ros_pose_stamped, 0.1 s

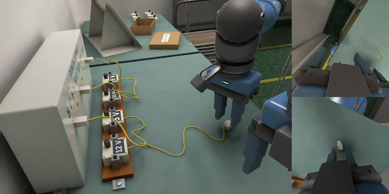R 395 -48 37, -9 -2 -100, -20 98 0, 30. L 516 155 102, 0 0 -100, 0 -100 0, 94. Base. Camera 742 222 365, -38 -75 -54, -87 49 -7
right_pose: {position: {x: 0.3946, y: -0.0476, z: 0.0372}, orientation: {x: 0.103, y: -0.994, z: 0.005, w: 0.044}}
right_gripper: {position: 0.0297}
left_pose: {position: {x: 0.5165, y: 0.1546, z: 0.1017}, orientation: {x: -1.000, y: 0.000, z: 0.000, w: 0.000}}
left_gripper: {position: 0.0940}
base: {forward: 0.0000, left: 0.0000, turn_left: 0.000}

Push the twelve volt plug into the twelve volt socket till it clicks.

right_pose: {position: {x: 0.3949, y: -0.0486, z: 0.0239}, orientation: {x: 0.103, y: -0.993, z: 0.004, w: 0.058}}
base: {forward: 0.0002, left: 0.0000, turn_left: 0.000}
